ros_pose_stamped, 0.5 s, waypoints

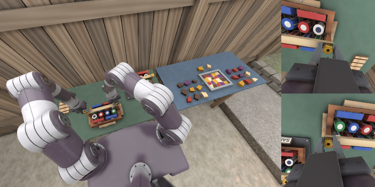R 420 58 154, 0 -1 -100, -29 96 -1, 28. L 422 302 155, -1 0 -100, 1 100 0, 34. Base. Camera 8 -19 909, 50 -16 -85, -31 -95 0
right_pose: {position: {x: 0.4197, y: 0.0578, z: 0.1544}, orientation: {x: 0.146, y: -0.989, z: 0.004, w: 0.001}}
right_gripper: {position: 0.0276}
left_pose: {position: {x: 0.4217, y: 0.3018, z: 0.1547}, orientation: {x: -0.006, y: -1.000, z: 0.001, w: 0.003}}
left_gripper: {position: 0.0335}
base: {forward: 0.0000, left: 0.0000, turn_left: 0.000}

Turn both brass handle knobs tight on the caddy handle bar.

right_pose: {position: {x: 0.4197, y: 0.0575, z: 0.1544}, orientation: {x: -0.350, y: -0.937, z: 0.004, w: -0.001}}
right_gripper: {position: 0.0192}
left_pose: {position: {x: 0.4215, y: 0.3022, z: 0.1545}, orientation: {x: -0.488, y: -0.873, z: 0.000, w: 0.004}}
left_gripper: {position: 0.0217}
base: {forward: 0.0000, left: -0.0001, turn_left: 0.000}
